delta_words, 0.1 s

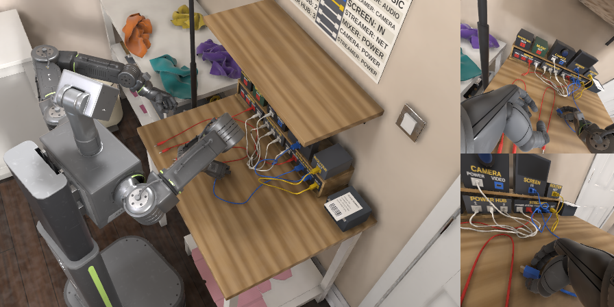R 21 1378 1015, 15 87 46, 95 0 -31, 23, tips 13 22 104, 20 57 105, 6 57 105, -9 34 56, -18 33 50. L -170 1203 1137, 44 46 -77, -66 -41 -63, 10, tips 15 -23 91, 15 -55 91, 6 -37 63, -8 -34 55, -18 -33 50. Base. Camera 1395, 3 78 62, 100 -4 0

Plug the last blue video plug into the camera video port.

R down 2 tipaway 0 close 1t500500500i500499500m500499500r500500500l500500500 L right 0 tipaway 0 open 1t500501500i500499500m500500499r500500500l500500500
